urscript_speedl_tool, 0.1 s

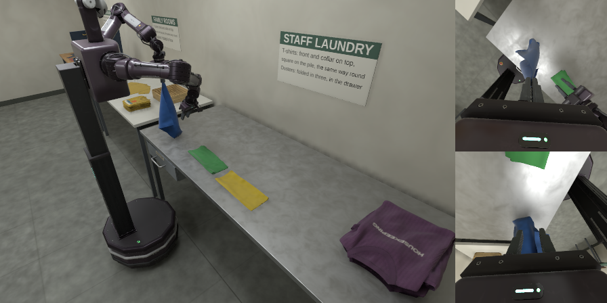R -290 672 1477, -39 87 30, -62 0 -78, 34. L -423 479 1602, 0 100 0, 98 0 -20, 2. Base. Camera 1693, -2 54 84, 100 4 0

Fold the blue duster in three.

speedl(in_tool([-0.027, 0.018, 0.060, -0.16, -0.39, -0.16]), a=5) # right
rq_move(177) # right
speedl(in_tool([-0.001, 0.004, 0.002, 0.01, 0.00, 0.55]), a=5) # left
rq_move(246) # left
set_base([0.000, 0.000, 0.00])
